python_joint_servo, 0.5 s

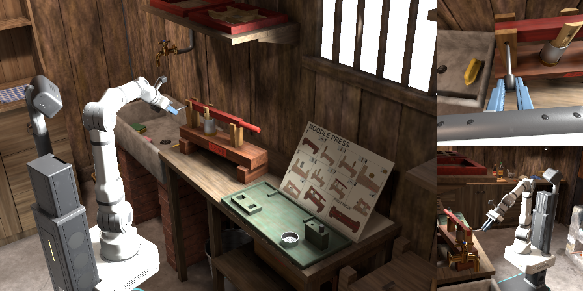R joints -30 -3 104 -34 45 51, 552 179 232, 69 -6 -72, -8 -100 0, 16. Torso joints 258. Camera -791 -1380 1129, 64 61 -47, 67 -74 -5
arm.servo_j([-0.518, -0.049, 1.822, -0.591, 0.787, 0.897])
arm.gripper.move(0.016)
torso.move(0.258)

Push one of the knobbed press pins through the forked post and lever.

arm.servo_j([-0.500, -0.021, 1.791, -0.580, 0.780, 0.876])
arm.gripper.move(0.007)
